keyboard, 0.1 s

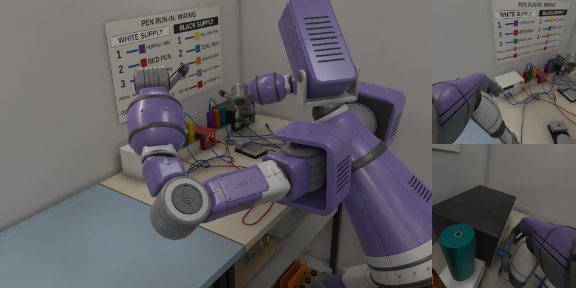R 74 627 1628, -26 95 20, 62 1 78, 2, tips 14 34 106, 19 58 109, 6 45 63, -10 43 56. L -135 379 1002, 37 87 33, 67 0 -74, 96, tips 15 12 123, 21 -106 124, 4 -106 125, -13 -107 122. Base. Camera 1456, -2 40 92, 100 5 0

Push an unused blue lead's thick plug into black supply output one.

R> r1 z3
